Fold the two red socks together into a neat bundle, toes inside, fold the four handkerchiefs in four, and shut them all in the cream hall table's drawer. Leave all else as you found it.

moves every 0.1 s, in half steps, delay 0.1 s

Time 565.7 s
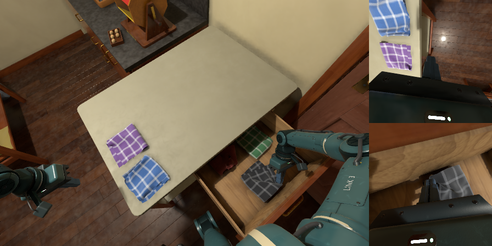C564 R583704276501578437414469460002e587596275 L398639268515598508413517453000e366590192

R495512509514500512500
R496510511516500511500
R496508511515500509500
R498504507
hold
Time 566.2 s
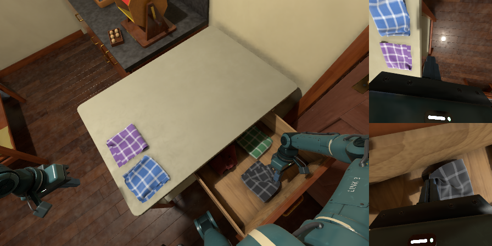C564 R582707279493585447417466456002e589594274 L398638268515598508413517454000e366590192

hold
R500500497500500500508
R502498496500500500515
R504496499
R504494502
hold
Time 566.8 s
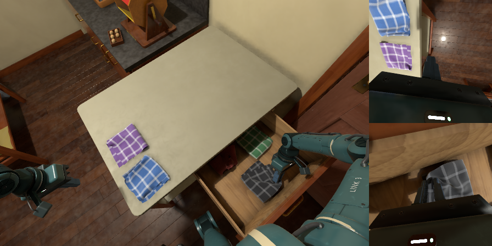C564 R582707278493585448417466456017e589593273 L398638268515598508413517454000e366590192

hold
hold
R511498511502500499500
R523494523504498495500
R521490524509496493500
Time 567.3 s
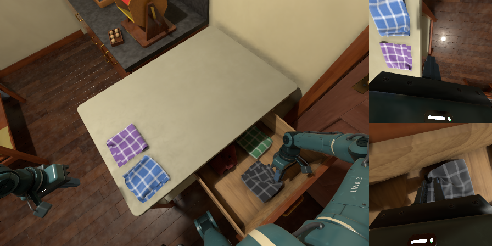C564 R584706280494585448417467455017e589593273 L398639268515598508413517454000e366590192

R512490521514494495503
R509488521515494496500
R506488521516494495504
R498488524519496498500
R491488527521498501503
